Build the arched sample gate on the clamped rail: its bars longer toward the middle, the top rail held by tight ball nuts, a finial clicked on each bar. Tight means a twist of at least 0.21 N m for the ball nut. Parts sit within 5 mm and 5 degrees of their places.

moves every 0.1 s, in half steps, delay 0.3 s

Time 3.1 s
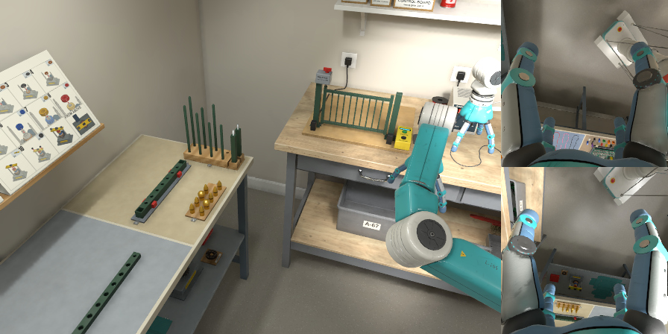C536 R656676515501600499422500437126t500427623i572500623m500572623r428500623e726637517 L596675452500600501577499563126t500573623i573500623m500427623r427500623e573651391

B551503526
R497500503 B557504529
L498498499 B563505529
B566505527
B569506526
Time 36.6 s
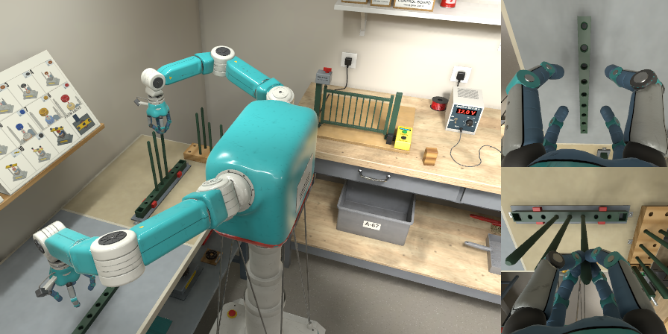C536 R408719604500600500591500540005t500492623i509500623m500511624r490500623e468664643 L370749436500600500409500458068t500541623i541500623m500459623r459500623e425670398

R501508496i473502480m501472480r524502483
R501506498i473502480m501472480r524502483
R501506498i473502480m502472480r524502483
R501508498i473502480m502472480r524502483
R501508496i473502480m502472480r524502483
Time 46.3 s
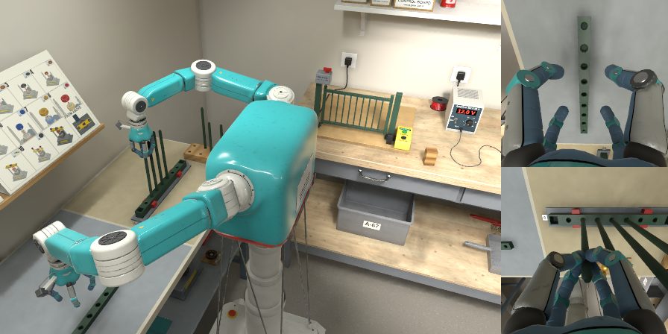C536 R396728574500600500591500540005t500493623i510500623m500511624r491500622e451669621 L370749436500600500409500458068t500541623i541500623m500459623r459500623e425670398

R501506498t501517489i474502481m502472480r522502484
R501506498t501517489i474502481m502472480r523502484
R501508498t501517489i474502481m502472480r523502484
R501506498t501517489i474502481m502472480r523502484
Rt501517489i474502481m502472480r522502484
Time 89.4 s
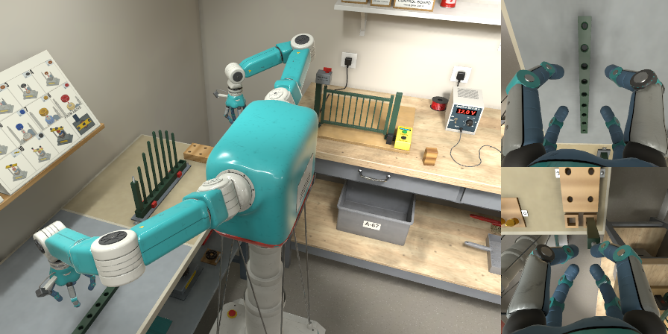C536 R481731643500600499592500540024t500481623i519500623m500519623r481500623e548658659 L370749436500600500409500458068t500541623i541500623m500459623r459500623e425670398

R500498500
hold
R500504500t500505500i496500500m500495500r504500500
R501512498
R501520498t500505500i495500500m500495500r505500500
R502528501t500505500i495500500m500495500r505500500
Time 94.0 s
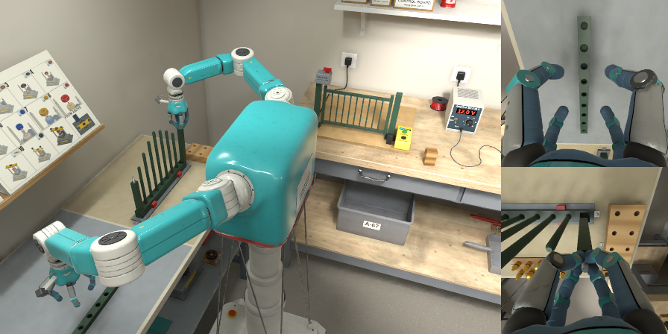C536 R421731631500600500591500540001t500493623i508500623m500508623r493500623e488671659 L370749436500600500409500458068t500541623i541500623m500459623r459500623e425670398

R494504504
R497506501
R500506500
R503506499
R503508499
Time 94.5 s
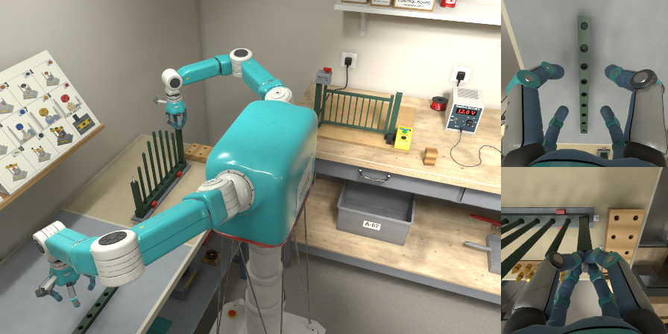C536 R419732632500600500591500540001t500493623i508500623m500508623r493500623e487672658 L370749436500600500409500458068t500541623i541500623m500459623r459500623e425670398

R503508499
R501508498
R501506498
R501506498
R501506498
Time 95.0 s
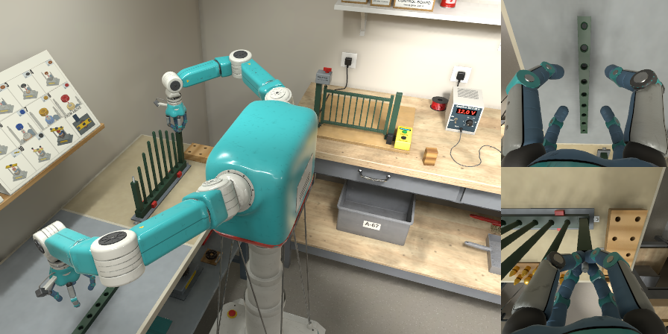C536 R419735632500600500591500540001t500493623i508500623m500508623r493500623e486673658 L370749436500600500409500458068t500541623i541500623m500459623r459500623e425670398

R501508498
R503508499
R503506499
R502506501
R500506500
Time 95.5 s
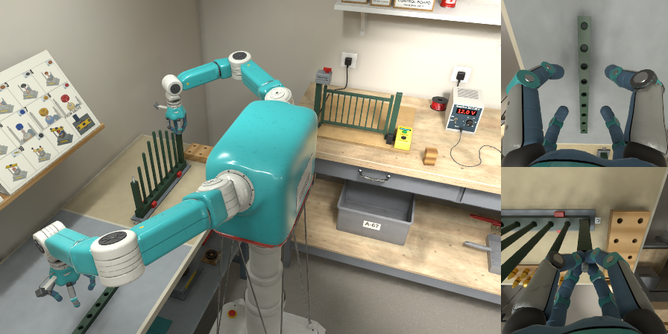C536 R419738632500600500591500540001t500493623i508500623m500508623r493500623e486675658 L370749436500600500409500458068t500541623i541500623m500459623r459500623e425670398

R501504498
hold
hold
hold
Rt500509495i487500492m500486492r513500493
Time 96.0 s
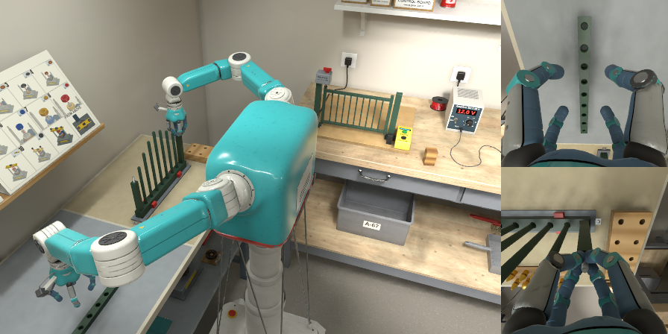C536 R419740632500600500591500540001t500493623i507500623m500508623r493500622e486676658 L370749436500600500409500458068t500541623i541500623m500459623r459500623e425670398

Rt500501500i499500500m500499500r501500500
R502500501t500498500i501500500m500501500r499500500
R502496501t500497500i502500500m500502500r497500500
R504478501t500497499i503500499m500503499r497500499
R506456500t500492499i508500499m500508499r492500499
R521454501500494500500t500485500i516500500m500516500r484500500
R537466505500488500500t500478500i522500500m500522500r477500500
R555484512500478500500i518500501m500518500r482500501e549480518
R569498515500470500500t500490500
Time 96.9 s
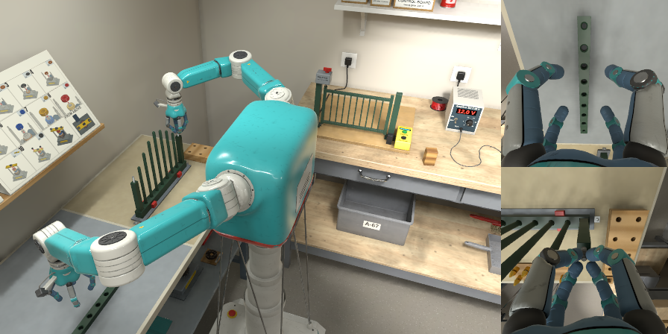C536 R420734632500600500591500541015t500486623i514500622m500514623r486500622e486674658 L370749436500600500409500458068t500541623i541500623m500459623r459500623e425670398

R575504515500466500500
R575506515500466500500
R575506515501464498500
R574506515501464498500i501500500r499500500 L502502501
R574506515500466500500 L501524498
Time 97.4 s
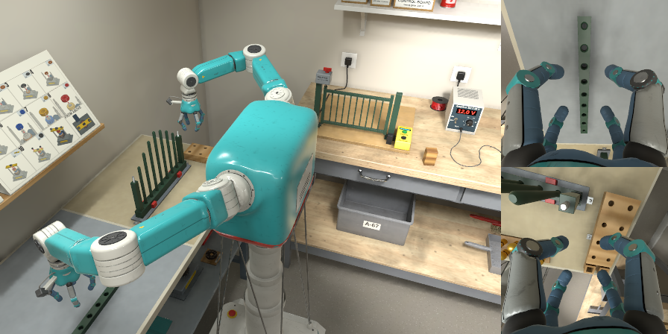C536 R436733636500600500579500562055t500466623i534500623m500534623r466500623e500670663 L370749436500600500409500458068t500541623i541500623m500459623r459500623e425670398

R575506515500466500500 L501550498e486514508
R575506515500466500500 L501578496e478524513
R573506516500466500500 L499592497
R563506513501470498500 L500586496
R550506510501478498500 L501564496
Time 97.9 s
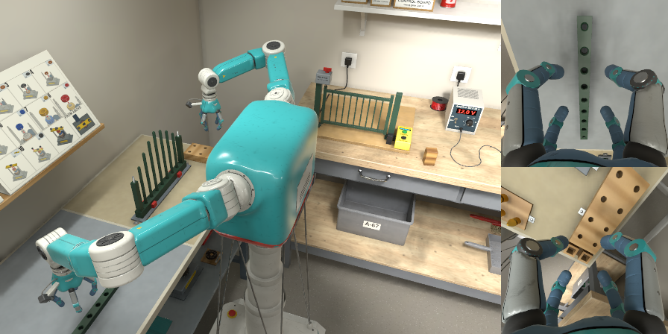C536 R458735640500600500552500586055t500466623i534500623m500534623r466500623e524666665 L370759436500600500409500458068t500541623i541500623m500459623r459500623e422673400

R528502506500488500500 L501532498
R512500502 L500508500
L500498500
hold
hold
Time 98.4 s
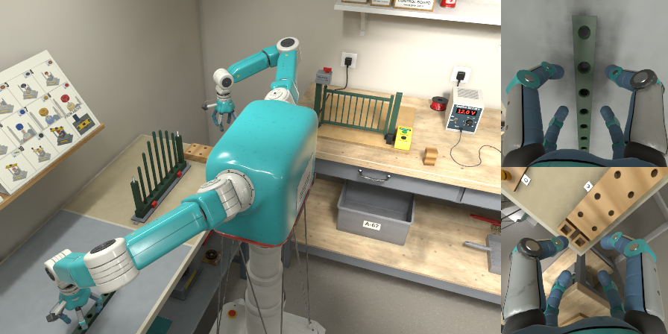C536 R469736642500600500536500593055t500466623i534500623m500534623r465500623e535663664 L370774435500600500409500458068t500541623i541500623m500459623r459500623e419680402

hold
L502494501
hold
hold
L503496499
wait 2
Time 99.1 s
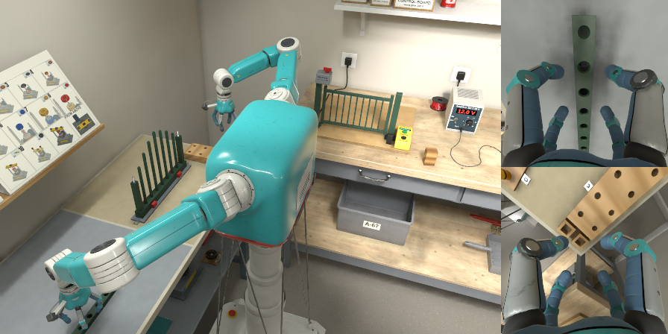C536 R469737643500600500536500593055t500466623i534500623m500534623r465500623e535663664 L370774436500600500409500458068t500541623i541500623m500459623r459500623e419679402

L502508501500502500500t500495499i495500500m500505500r505500500
L502522501
L503532499t500495500
L501534498t500496500i495500500m500505500r505500500
L503530499t500496500i495500500m500505500r505500500
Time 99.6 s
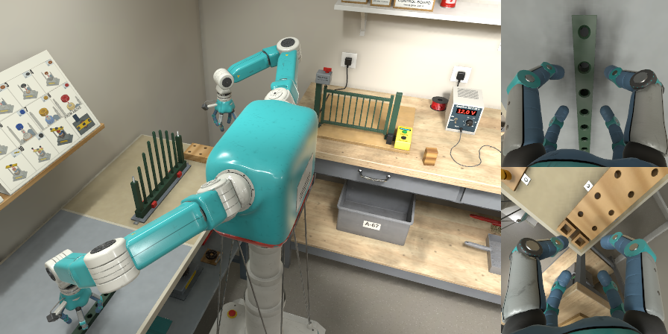C536 R469737643500600500536500593055t500466623i534500623m500534623r465500623e535663664 L370775436500600500409500458064t500538623i539500623m500461623r461500623e419680402

L501520498t500495500
L500508500t500496500i496500500m500504500r504500500
L502502501t500496500i496500500m500504500r504500500
Lt500496500i496500500m500504500r504500500
Lt500496500i496500500m500504500r504500500
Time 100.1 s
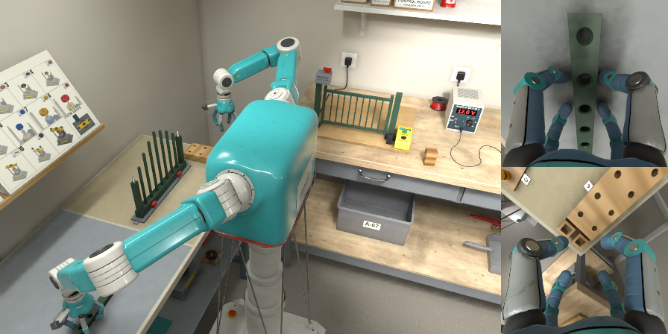C536 R469737643500600500536500593055t500466623i534500623m500534623r465500623e535663664 L370783435500600500409500458050t500531623i532500623m500468623r468500623e417684404

Lt500496500i496500500m500504500r504500500
Lt500496500i496500500m500504500r504500500
Lt500501500i496500500m500504500r504500500
L500494500t500496498i494500498m500506498r506500498
L500474500t500485494i480500491m500520491r520500491
L502452501t500476488i468500482m500531482r532500482
L502434505t500475486i466500478m500534478r535500478
